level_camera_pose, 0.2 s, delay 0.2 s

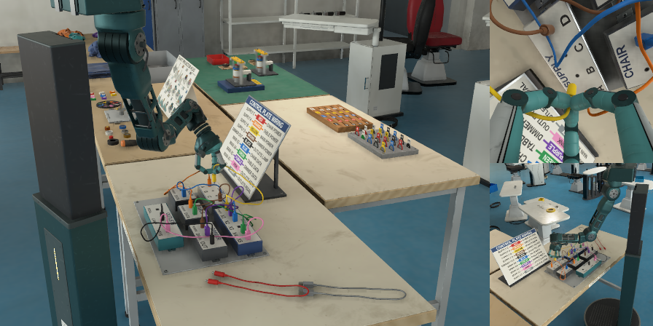R -112 810 1911, 14 99 7, -76 6 64, 1, tips 0 -9 138, 5 3 135, -9 5 138. Base. Camera 1744, 0 37 93, 100 0 0
R472702728514599507424506564001t500500500i500500500m500500500 B500500500

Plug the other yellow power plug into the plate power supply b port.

R471708727513599506424506565000t500509494i493496494m510494492
